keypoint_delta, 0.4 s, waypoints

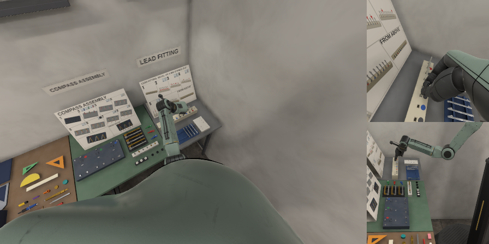R -32 788 628, -11 95 28, 92 -1 40, 0, tips 20 47 149, 22 66 150, 8 54 76, -13 52 67. Base. Head 14 56. Camera 1689, 0 83 56, 100 0 0

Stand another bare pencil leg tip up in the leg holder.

R518527469460464558468466562t502511497i502490497m500499501r500500500 B500500500 E499500
